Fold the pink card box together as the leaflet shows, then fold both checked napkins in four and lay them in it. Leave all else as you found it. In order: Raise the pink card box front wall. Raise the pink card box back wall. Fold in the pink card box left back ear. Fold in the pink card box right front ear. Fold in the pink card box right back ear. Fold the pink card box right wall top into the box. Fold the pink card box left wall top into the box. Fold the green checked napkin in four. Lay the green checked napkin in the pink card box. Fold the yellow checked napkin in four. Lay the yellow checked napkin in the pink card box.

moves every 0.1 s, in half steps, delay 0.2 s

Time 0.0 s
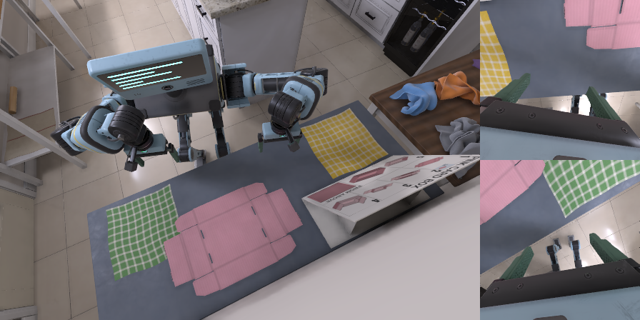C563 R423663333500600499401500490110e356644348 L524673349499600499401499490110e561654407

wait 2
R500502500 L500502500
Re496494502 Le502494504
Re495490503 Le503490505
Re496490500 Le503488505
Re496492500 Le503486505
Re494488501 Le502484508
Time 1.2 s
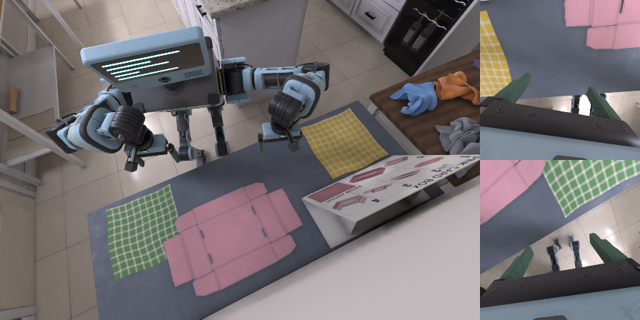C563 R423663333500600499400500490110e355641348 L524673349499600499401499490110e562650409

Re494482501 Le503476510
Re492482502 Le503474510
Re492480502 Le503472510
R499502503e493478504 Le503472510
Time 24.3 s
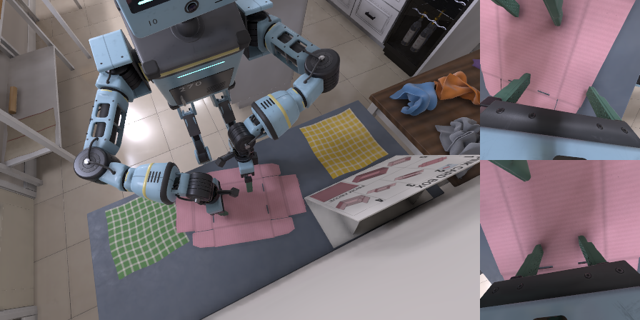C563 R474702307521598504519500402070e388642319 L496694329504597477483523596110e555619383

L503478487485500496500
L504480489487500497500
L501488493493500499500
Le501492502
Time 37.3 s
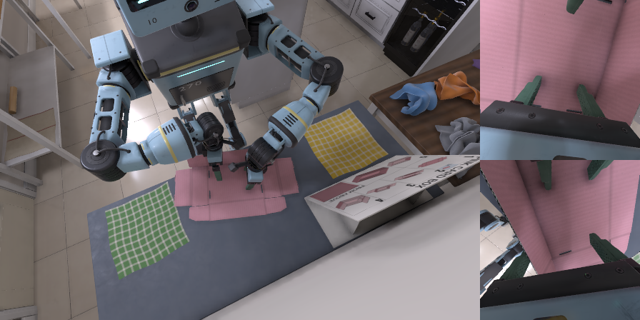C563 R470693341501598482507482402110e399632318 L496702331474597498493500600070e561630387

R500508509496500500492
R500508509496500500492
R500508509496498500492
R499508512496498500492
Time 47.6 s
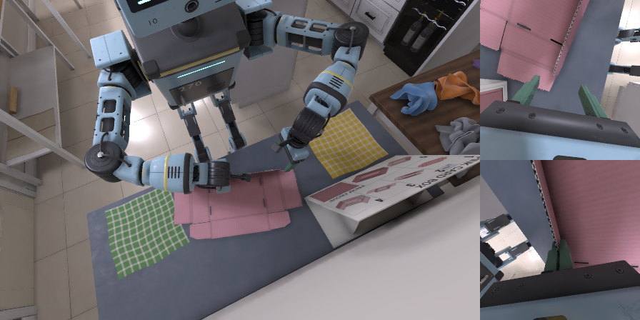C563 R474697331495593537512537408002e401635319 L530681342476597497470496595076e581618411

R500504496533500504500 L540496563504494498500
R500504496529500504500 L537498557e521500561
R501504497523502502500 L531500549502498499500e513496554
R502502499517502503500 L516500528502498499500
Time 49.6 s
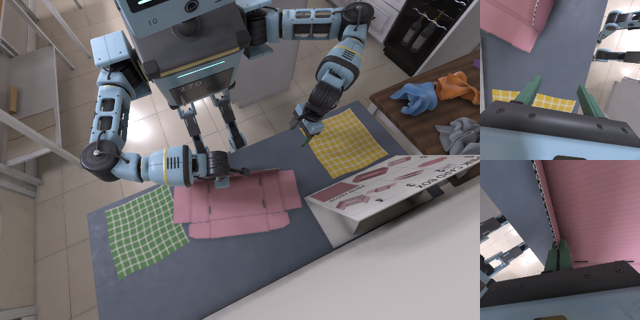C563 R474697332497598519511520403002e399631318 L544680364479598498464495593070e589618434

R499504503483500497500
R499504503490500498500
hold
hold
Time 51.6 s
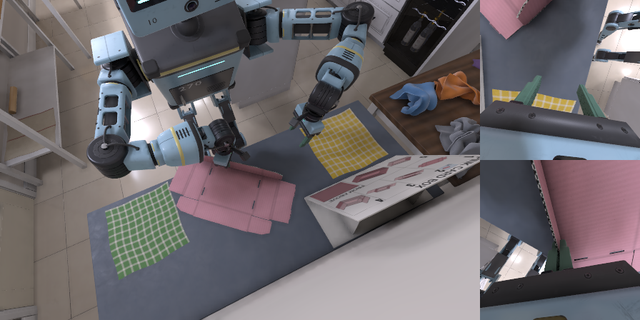C563 R478696345500600500468500405002e407627319 L544680364479598498464495593070e589618434

R521500507500530500500
R522500505500530500500
R522500505500530500500
R523500502502530499500
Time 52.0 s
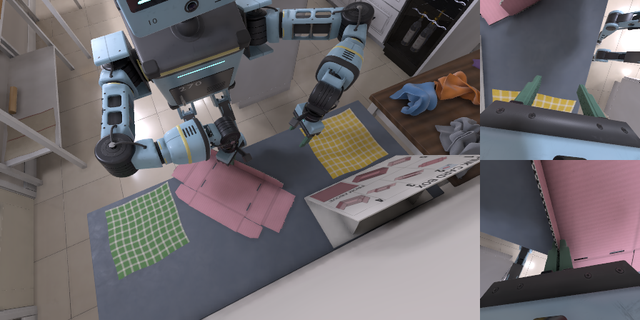C563 R483696347500600500449500414002e412628320 L544680364479598498464495593070e589618434

R524500499502530499500
R524500499500532500500
R524500499500532500500
R524500495500532500500e521496507
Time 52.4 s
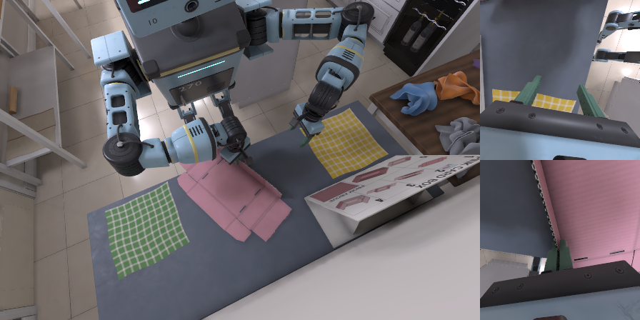C563 R488696348500600500430500428002e416629321 L544680364479598498464495593070e589618434

R525500492500532500500
R524500490500532500500
R523502488500534500500
R522500487499534498500
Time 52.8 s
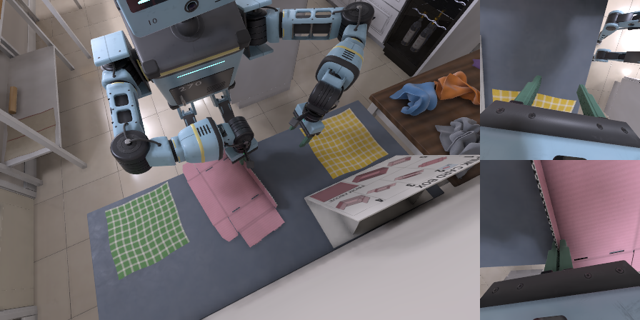C563 R493696347500600500415500448002e421629323 L544680364479598498464495593070e589618434

R521500488499534498500
R521500485500534500500
R520500481500534500500
R518500482500532500500e509496504
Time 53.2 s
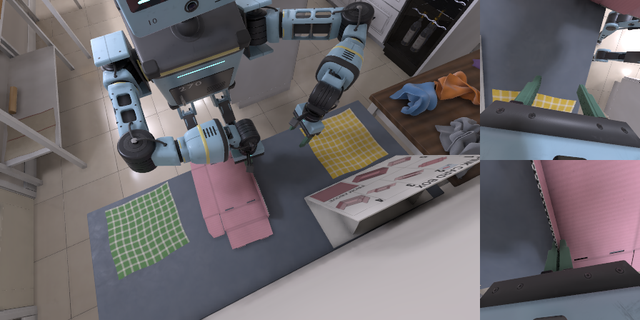C563 R498696344500600500404500472002e425630324 L544680364479598498464495593070e589618434

R517500480499532498500
R517500480499534498500
R514500479500534500500
R512500479500532500500
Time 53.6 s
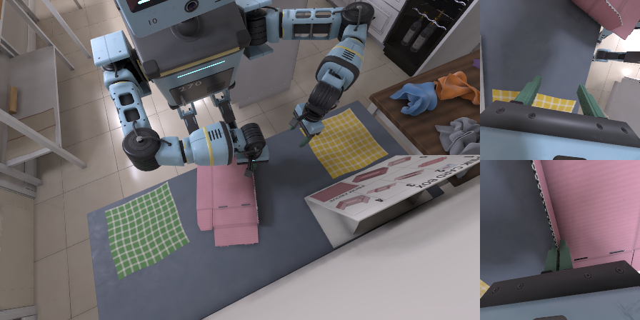C563 R502696340500600500400500497002e427630326 L544680364479598498464495593070e589618434

R512500479499532498500
R510500479499532498500
R507500479498530501500
R506500477498530501500e508494503
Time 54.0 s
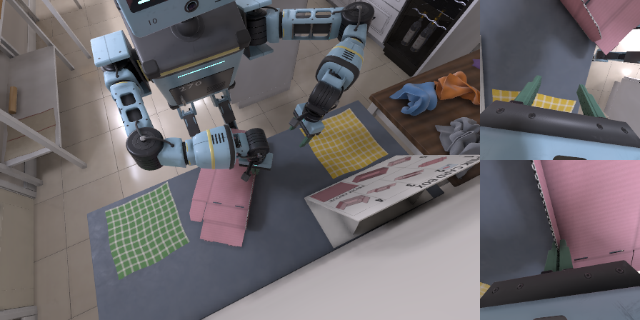C563 R505696335500600500403500522002e429631326 L544680364479598498464495593070e589618434

R505500478500530500500
R503500479499530498500
R503500479499530498500
R502500481498528501500
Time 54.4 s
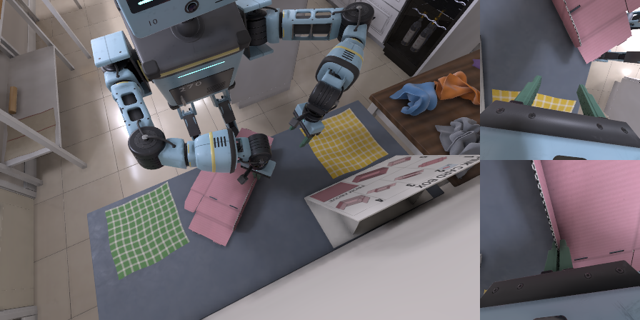C563 R506696331499600501410499544002e430630327 L544680364479598498464495593070e589618434

R500500482498528501500
R499500480500526500500
R496500479499526498500
R496500484497524499500
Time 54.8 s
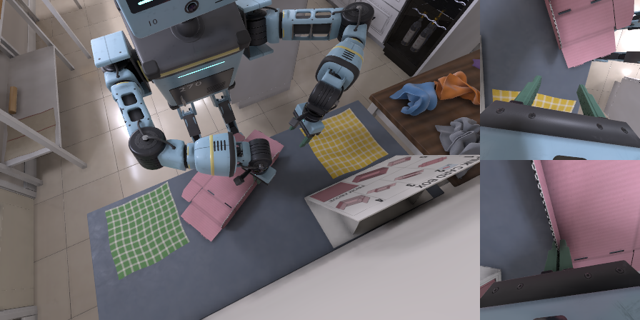C563 R507696327500600500421499561002e430631327 L544680364479598498464495593070e589618434

R496502487498524501500
R495502485500522500500e499494498
R495500485500522500500
R495498485498522501500
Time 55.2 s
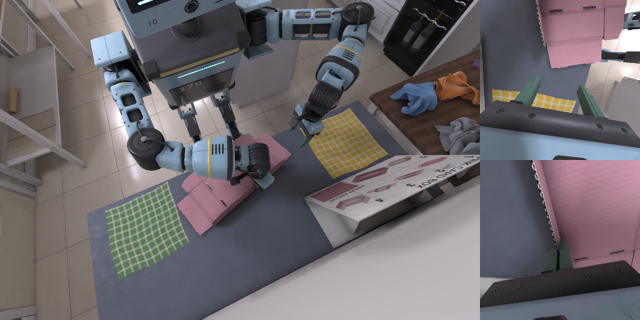C563 R506696323500600500436500577002e430631327 L544680364479598498464495593070e589618434

R494500487498520501500
R495500489500518500500
R495500489500516500500
R494500492498514501500
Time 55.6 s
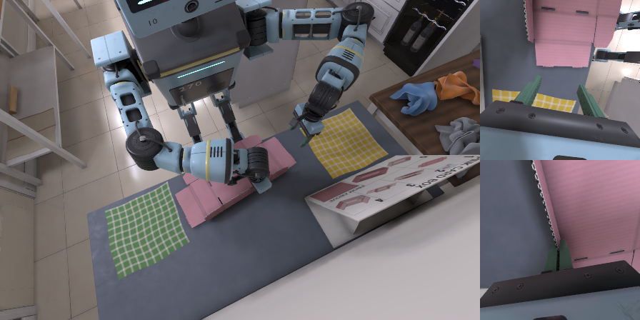C563 R505696320500600500449500586002e429631326 L544680364479598498464495593070e589618434

R494500492498512501500
R497502495500508500500
R499504498
hold
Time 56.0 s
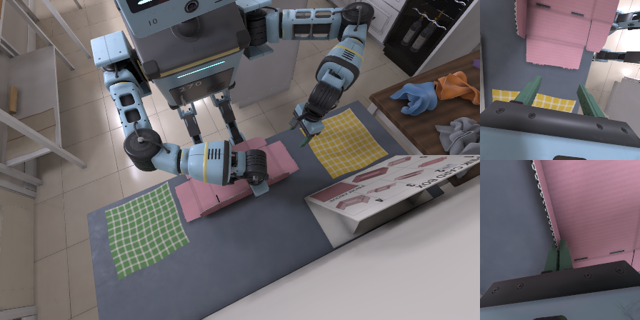C563 R503696318500600500459500591002e427631326 L544680364479598498464495593070e589618434

hold
R500502500498500501540
R500502500498500501540
R500502500498500501540
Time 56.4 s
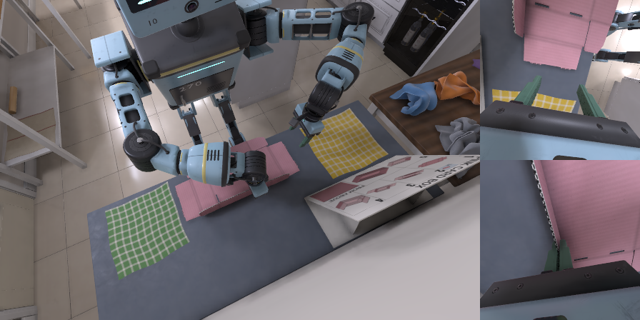C563 R503696318500600501460499592002e427631325 L544680364479598498464495593070e589618434

R501500502500500500540
R500498500500500500540
R500500500500500500540
R500500500500500500538
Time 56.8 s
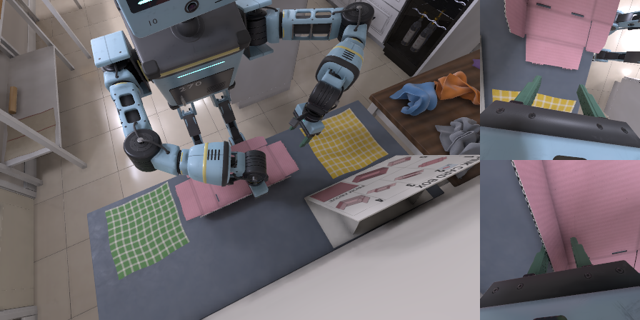C563 R503697318500600500460500592048e427631325 L544680364479598498464495593070e589618434

hold
hold
hold
hold
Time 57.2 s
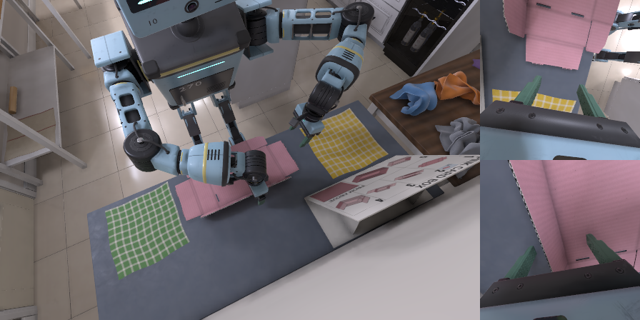C563 R503697318500600500460500592098e427631325 L544680364479598498464495593070e589618434

hold
R503476496
R503452492
R504440491
R502446490500498500492
R497464490499484498500e495474498
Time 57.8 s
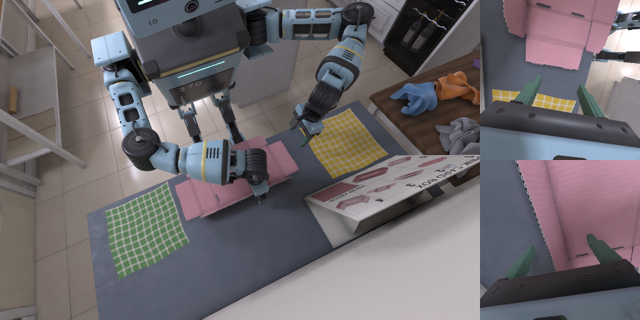C563 R504691317500600500460500592100e427629325 L544680364479598498464495593070e589618434

R492486488499470498492 L496500497
R488496486499464498492 L475502490
R488496486498462496492 L451506482498500501505
R487496487498462496492 L433508477496500502500
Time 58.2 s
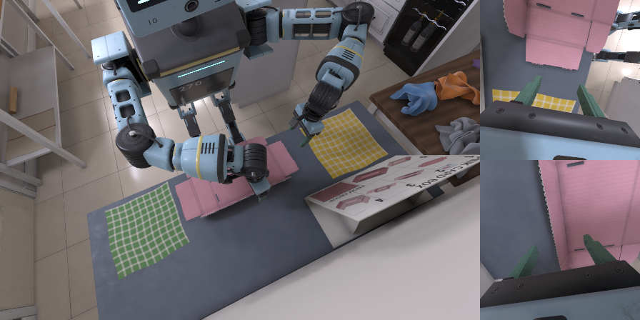C563 R503683315501600500450501586088e426624325 L544680363479598498464495593070e589618433

R487496487498462496492 L423510476497498504500
R487496487500464496492 L420512473497498504500e480494441
R487498487500464496492 L417516472496498504500
R487498487499462498492 L417518472496498504500
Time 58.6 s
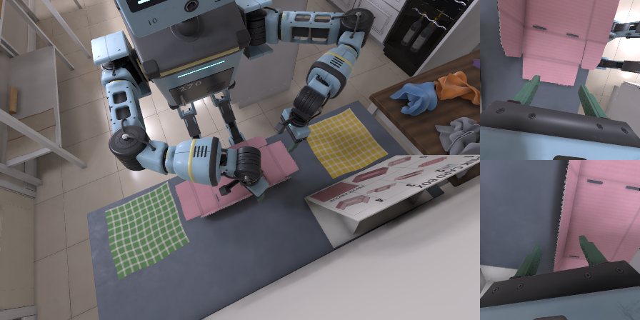C563 R500682312504600499427504568072e422624323 L530681359478597496463496593075e587618424

R487498487499462498492 L419522471496498504500
R487500487498464496492e481498494 L426526472495498503504
R487500487498464496492e479496495 L432530476495498503503e463508444
R484498486498464496492e479498495 L440532478497498504500
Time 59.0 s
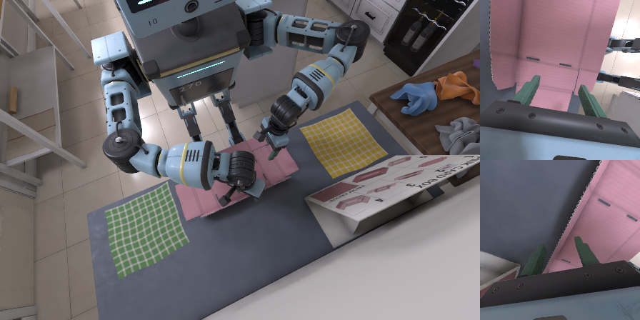C563 R497682309506600500411506545056e418625322 L512686353475597493462497592075e580619410

R485500487500462496492 L447532479497498504500
R485502487501462497492 L455534482496498504500
R486502485499464498492 L463532485
R486502485498464496492 L472528489496500502505
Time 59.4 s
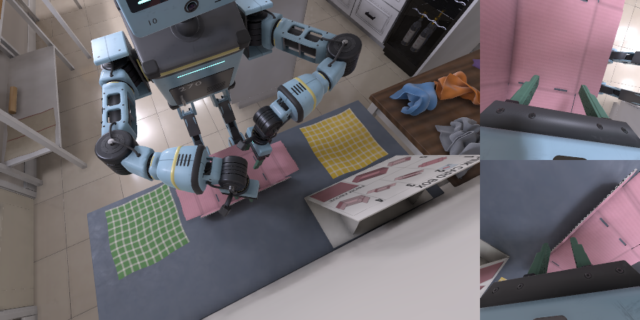C563 R494682306509600501402509518040e413625321 L498693348474596490461498592078e573622399

R484502486498462496492 L478524491496500502500
R482502487498462496492 L487520495498498501497
R482504487498464496492 L496516497
R483504484500464496492 L500514500
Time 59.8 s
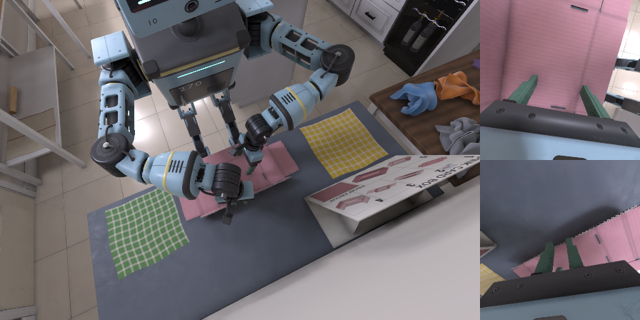C563 R491682303511599503401511493024e410627320 L492698345472595488460500592083e569626394

R484506486500466496493e489502496 L501516502
R489518492499478498495 L500516500
R496528500500492500497 L500514500
R497536504500500500497 L500516500
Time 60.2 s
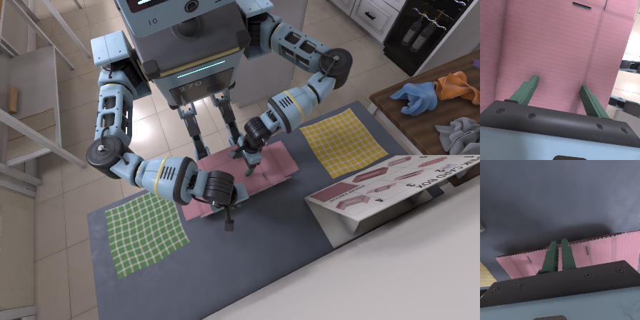C563 R487683299513599506408514463008e406628319 L491702345472595487459500591080e568628393

R498532501
R498520501
R502506499
hold
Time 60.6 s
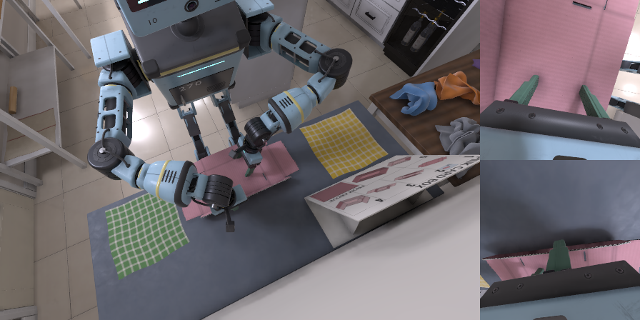C563 R486690300513599506409514460000e405631319 L491702345472595487459500591080e568629393

hold
R497504504
R496506509
R494504514
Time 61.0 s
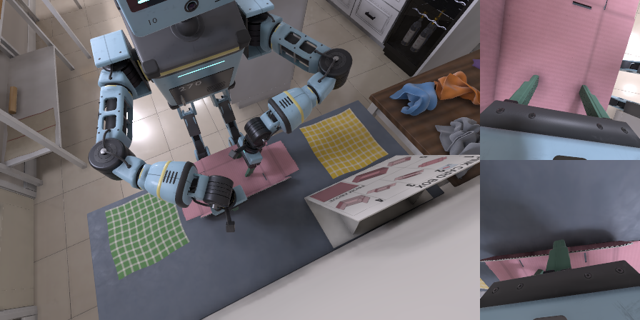C563 R486690300513599505409514460000e405632319 L491702345472595487459500591080e568629393

R492500520
R488498521
R489496523
R489498523
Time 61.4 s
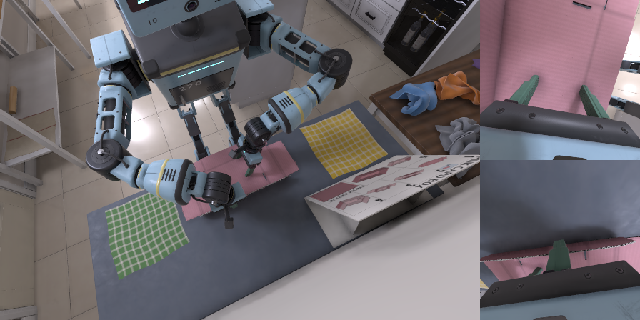C563 R485691303513599505409514460000e403632319 L491702345472595487459500591080e568629393

R489502523e487492497
R491506522
R491508522
R490512521
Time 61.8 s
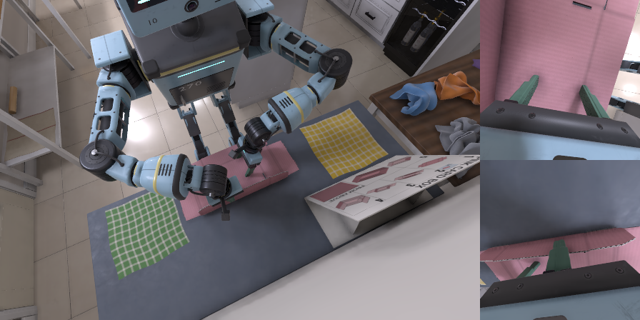C563 R483690308513599505409514460000e399631318 L491702345472595487459500591080e568629393

R490516521
R491516518
R494518514
R495518512
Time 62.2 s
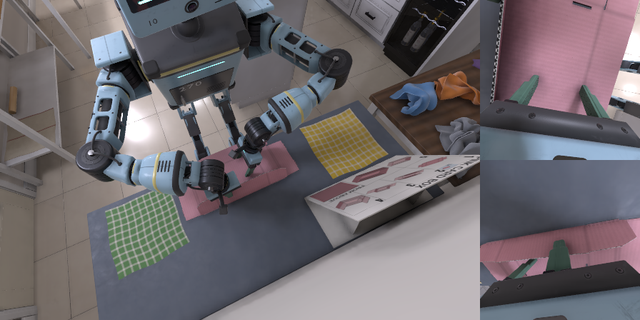C563 R481692313513599505409514460000e397632318 L491702345472595487459500591080e568629393

R495518512
R495522512
R495524512
R495524512
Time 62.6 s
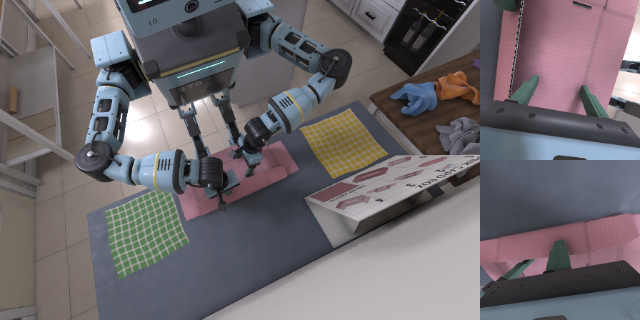C563 R480694315514599504409514460000e395633318 L491702345472595487459500591080e568629393

R494526510
R496524509
hold
hold
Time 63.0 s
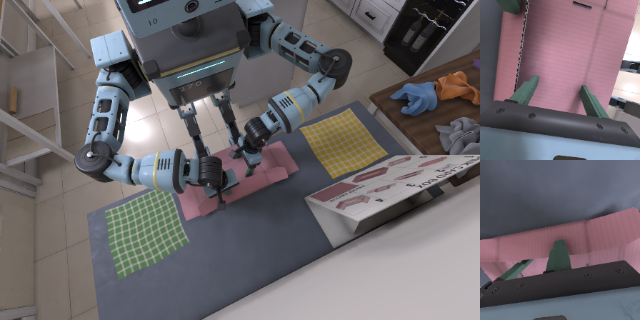C563 R479695316514599504409515460000e395634318 L491702345472595487459500591080e568629393

hold
hold
hold
hold
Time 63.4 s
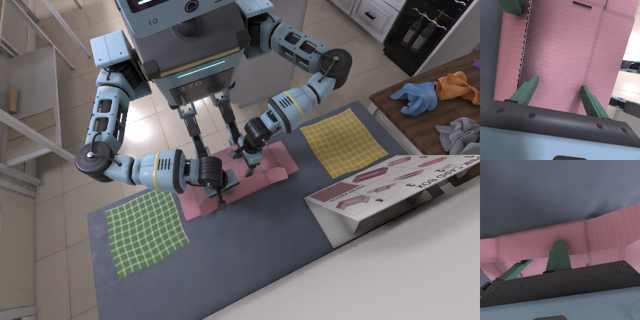C563 R479696316514599504409515460000e395634318 L491702345472595487459500591080e568629393

hold
hold
hold
hold
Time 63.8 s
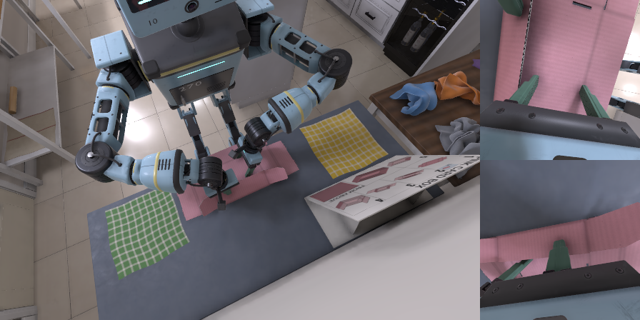C563 R479696316514599504409515460000e395634318 L491702345472595487459500591080e568629393

hold
hold
hold
hold
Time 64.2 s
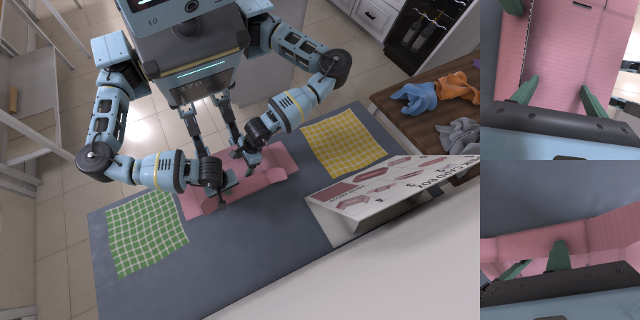C563 R479696316514599504409515460000e395634318 L491702345472595487459500591080e568629393

hold
hold
hold
hold
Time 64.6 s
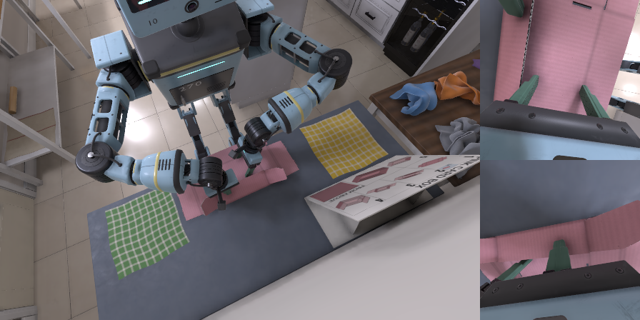C563 R479696316514599505409514460000e395634318 L491702345472595487459500591080e568629393

hold
hold
hold
hold
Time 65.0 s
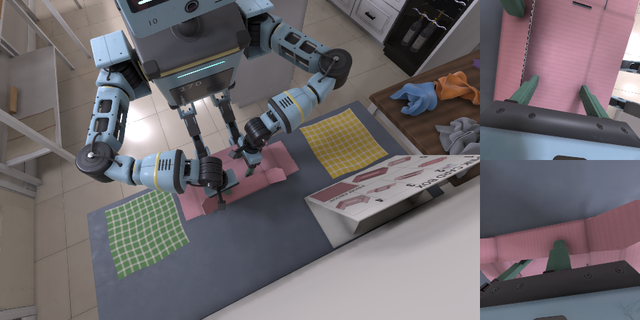C563 R479697316514599505409514460000e395634318 L491702345472595487459500591080e568629393

hold
hold
hold
hold
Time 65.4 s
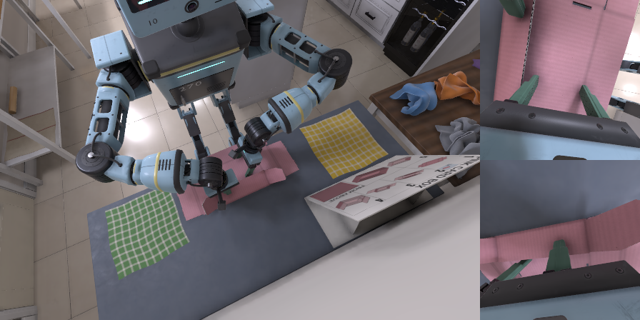C563 R479697316514599505409514460000e395634318 L491702345472595487459500591080e568629393

hold
hold
hold
hold
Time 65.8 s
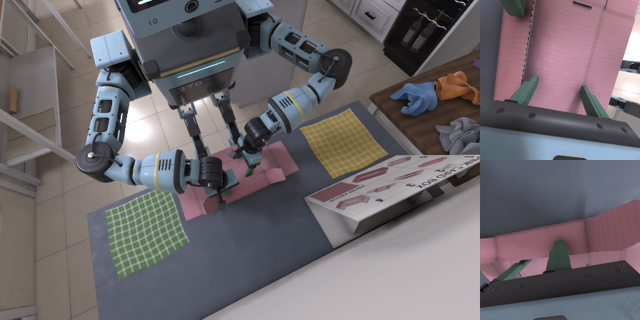C563 R479697316514599505409514460000e395634318 L491702345472595487459500591080e568629393

R502496495
R506482486
R509476478
R512476474
